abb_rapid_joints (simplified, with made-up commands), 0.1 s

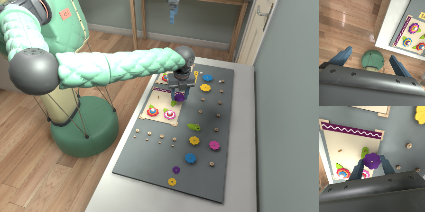R joints 104 50 -115 103 -85 74 -58, 780 -289 56, 0 0 -100, 95 32 0, 48. L joints 94 49 -84 118 -84 96 -110, 668 177 208, 0 0 -100, 0 -100 0, 110. Torso joints 582. Camera 839 -1006 739, -14 68 -72, 98 21 0
T_ROB_R: MoveAbsJ [103.7,50.3,-114.9,103.4,-84.9,73.7,-58.0], v10, fine, tool0;
T_ROB_R: g_MoveTo 48.4;
T_ROB_L: MoveAbsJ [93.9,49.4,-84.0,118.4,-84.0,96.4,-110.4], v10, fine, tool0;
T_ROB_L: g_MoveTo 110.0;
Set_torso [581.6];

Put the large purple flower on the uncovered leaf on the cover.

T_ROB_R: MoveAbsJ [103.7,50.4,-114.9,104.0,-85.1,73.7,-57.4], v30, fine, tool0;
